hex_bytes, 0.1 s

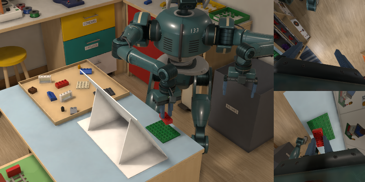R 121 989 1305, 0 100 0, -91 0 -41, 25. L 445 948 1403, 0 100 0, 98 0 -18, 110. Base. Camera 1079, 0 55 83, 100 0 0

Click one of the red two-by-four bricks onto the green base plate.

8317F28618057F7766FED800800800800800800000800800800
